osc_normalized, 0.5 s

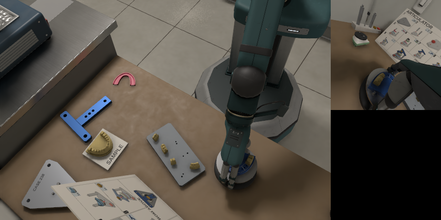R 680 64 38, 1 12 -99, 100 -8 0, 90, tips 15 -9 123, 21 103 125, 4 88 125. Camera 987 71 797, -45 -27 -85, -39 92 -9

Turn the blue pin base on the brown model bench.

[0.102, -0.004, 0.003, 0.000, 0.000, 0.000, -0.57, 0.000, 0.000, 0.000, 0.000, 0.000, 0.000, 0.001, 0.007, 0.006]
